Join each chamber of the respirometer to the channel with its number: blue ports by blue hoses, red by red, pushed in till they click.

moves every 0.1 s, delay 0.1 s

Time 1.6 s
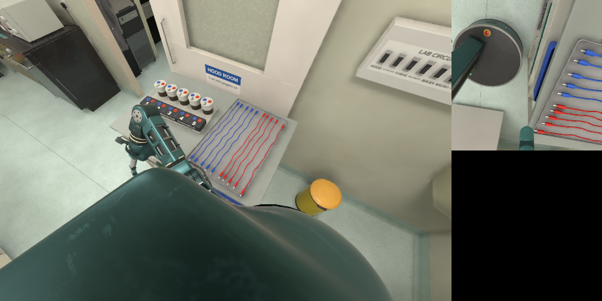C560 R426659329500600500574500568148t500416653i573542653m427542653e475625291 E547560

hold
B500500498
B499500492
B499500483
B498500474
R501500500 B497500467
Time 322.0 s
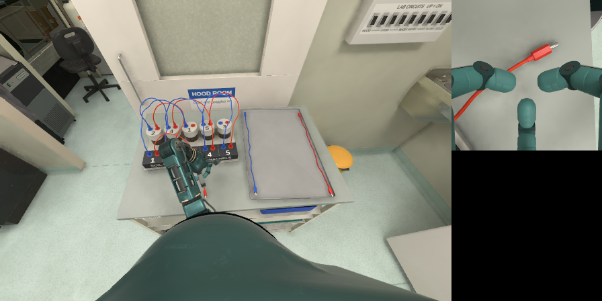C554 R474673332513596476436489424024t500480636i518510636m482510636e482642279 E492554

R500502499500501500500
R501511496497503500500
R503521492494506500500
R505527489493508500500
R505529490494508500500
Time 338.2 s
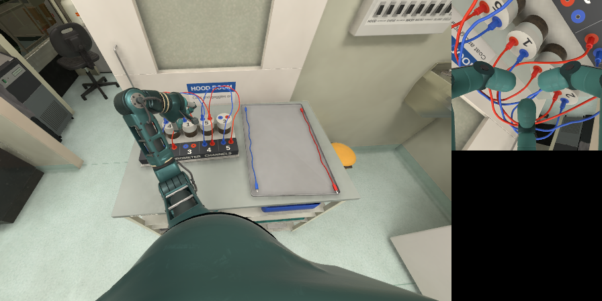C554 R458616371501586552411524462025t500480637i518510637m482510636e464622299 E492554

R530507462499499498500t500500499
R544510475497499497500
R551512483496500496500
R552513486495500497500
R552513486495500497500
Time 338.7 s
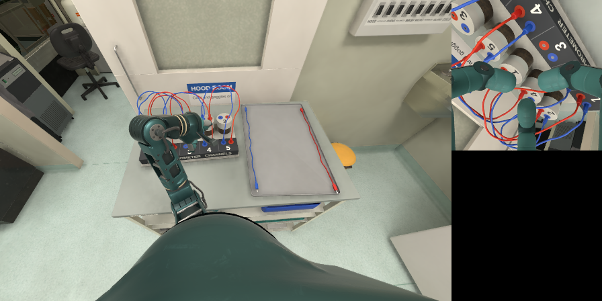C554 R479621352504587549412526460025t500480636i518510637m482510636e477635289 E492554

R551512486495500497500
R550513486494500497500
R550516487493500498500
R548521487491501500500
R546526488490501501500
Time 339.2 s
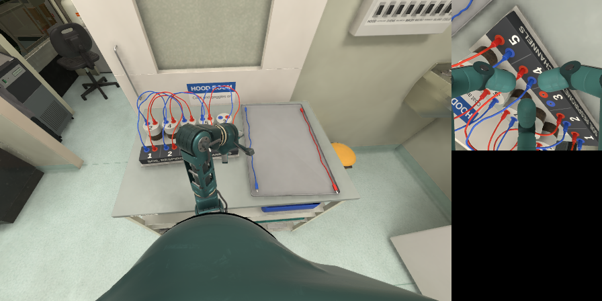C554 R506629344507592539413525457025t500480636i518510637m482510636e494640285 E492554

R542532489489501501500
R537537490489501502500
R533541491489500503500
R530541493490500503500
R524534495492500502500
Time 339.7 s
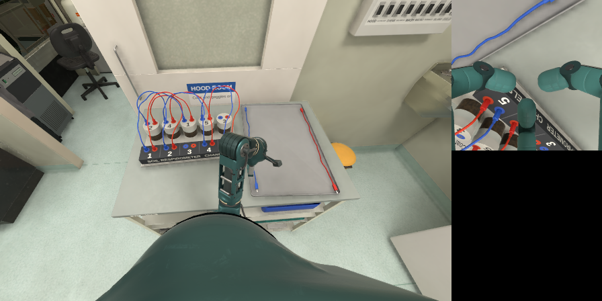C554 R526646338503598521412512454025t500480636i518510637m482510636e503644278 E492554

R518526496494500501500
R509514497
hold
hold
R500499500500500500500
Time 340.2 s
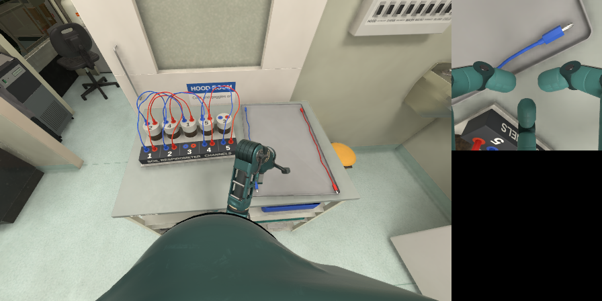C554 R533658336500599512412506453025t500480636i518510637m482510636e506645273 E492554

hold
R500501500501500500500
R499507499504500500500
R498514498508500500500
R498522496511500500500
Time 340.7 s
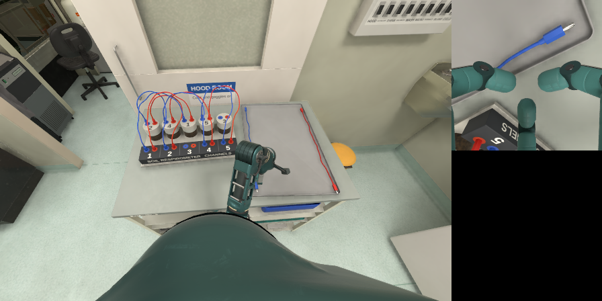C554 R533659336500599514412507453025t500480636i518510637m482510636e505646271 E492554

R498526495513500500500
R498524496511500500500
R498520498507500500500
R499517499
R500515500
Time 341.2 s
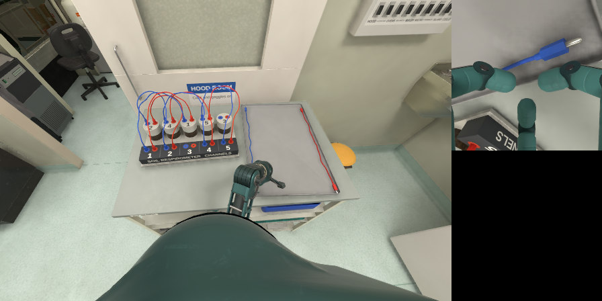C554 R532671335500595532412515455025t500480636i518510637m482510636e501650253 E492554

R502509500
R504503500
R505501500
R505501500
R504503500
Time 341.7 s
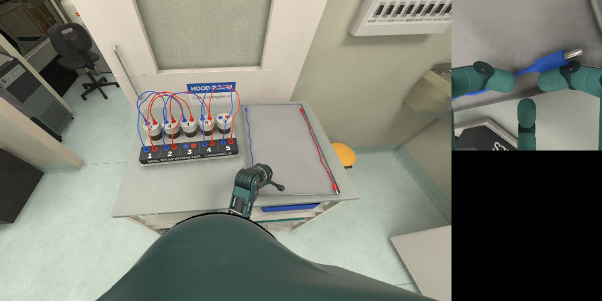C554 R534675335500595532412516455025t500480636i518510637m482510636e500650251 E492554

R504504501
R505504500
R506502500
R510501500
R513500501
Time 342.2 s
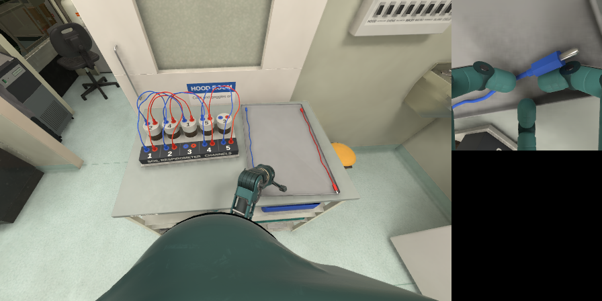C554 R536676335500595532412515455024t500480636i518510636m482510636e501650251 E492554

R515500501i499500500
R514499501
R508491500499500499500
R501483500497500499500
R499485501492499500500
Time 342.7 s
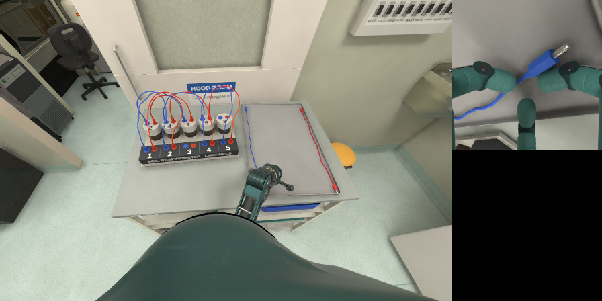C554 R543675335501595532412516455024t500480636i517510636m482510636e502650253 E492554

R501492502486499500500
R503497502483499500500
R503498503483499500500
R503498502483498500500
R503497502483498500500
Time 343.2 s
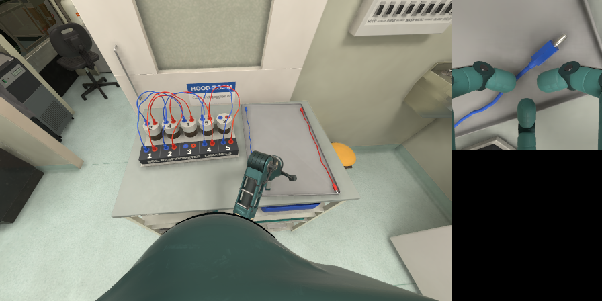C554 R543671335500600505413503451024t500480636i517510636m482510636e508646271 E492554

R503497502483499500500
R502498502483499500500
R502498502483499500500
R503498502484499500500
R502498501487499500500
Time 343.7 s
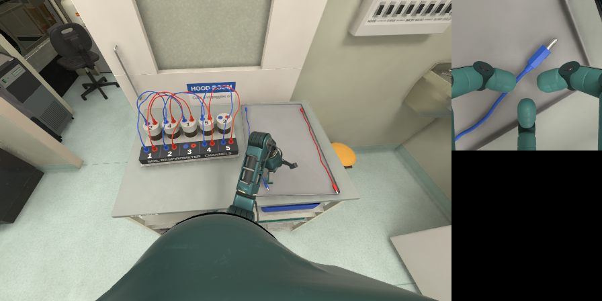C554 R545669335500596473414486450024t500480636i517510636m482510636e512639286 E492554

R501499501491499500500
hold
R500499500499500499500
hold
R500500500500500500500
